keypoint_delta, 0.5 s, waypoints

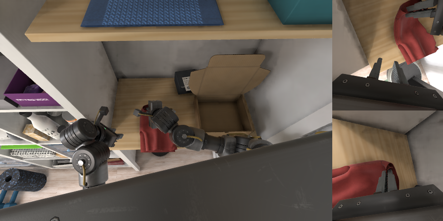R -79 650 362, -37 72 59, -1 -63 77, 4. L -208 632 239, 24 91 35, 83 0 -56, 32. Base. Head -13 60. Camera 740, 0 87 49, 100 0 0

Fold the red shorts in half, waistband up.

R498494469501485519501488510 L500500500 B500500500 E500500
